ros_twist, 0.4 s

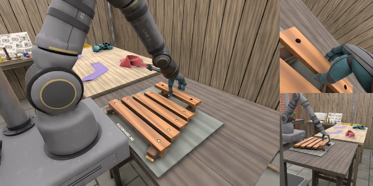R 504 28 77, 0 0 -100, 100 0 0, 40, tips 13 13 105, 18 65 105, 3 66 105. Base. Camera 41 -360 419, 49 71 -50, 80 -60 -6

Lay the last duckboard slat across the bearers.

twist: {linear: {x: 0.000, y: 0.001, z: -0.031}, angular: {x: -0.02, y: 0.04, z: 0.00}}
gripper: {position: 0.025}
thumb: {thumb_x: 0.000, thumb_y: 0.000, thumb_z: 0.000}
index: {index_x: 0.000, index_y: 0.000, index_z: 0.000}
middle: {middle_x: 0.000, middle_y: 0.000, middle_z: 0.000}
cmd_vel: {linear: {x: 0.000, y: 0.000}, angular: {z: 0.000}}
